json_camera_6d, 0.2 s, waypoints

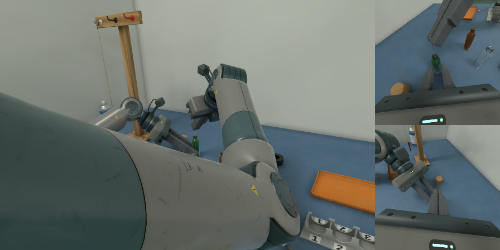R 28 1 811, -27 41 87, 91 -20 38, 1. L 23 92 858, 82 55 17, -5 36 -93, 24. Camera 418, -7 -93 -36
{"right": {"position": [0.028, 0.001, 0.811], "rotation": [-0.325, -0.890, 0.319, 0.906, -0.197, 0.376], "gripper": 0.001}, "left": {"position": [0.023, 0.092, 0.858], "rotation": [0.576, -0.750, -0.324, -0.053, 0.362, -0.931], "gripper": 0.024}}

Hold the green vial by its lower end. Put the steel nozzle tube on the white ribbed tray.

{"right": {"position": [0.025, -0.030, 0.798], "rotation": [-0.338, -0.888, 0.313, 0.904, -0.215, 0.369], "gripper": 0.000}, "left": {"position": [0.023, 0.092, 0.858], "rotation": [0.576, -0.750, -0.325, -0.052, 0.363, -0.930], "gripper": 0.019}}
